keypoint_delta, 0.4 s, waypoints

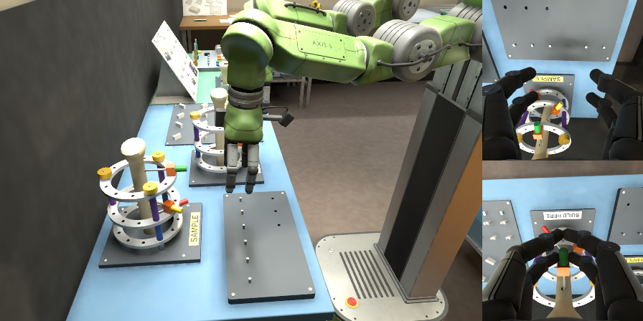R 42 392 864, -3 100 0, 7 0 -100, 0, tips 18 -6 146, 18 8 146, -18 14 147, -18 -12 147. L -7 379 539, -9 100 -1, 8 0 -100, 69, tips 18 43 146, 18 -43 147, -18 -43 147, -18 43 146. Base. Camera 564, 0 54 84, 100 0 0

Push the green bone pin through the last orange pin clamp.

R500499500497499524501500477t500485501i500514501m500506500r500492500 L500500500499501495499501504t500500500m500500500 B500500500
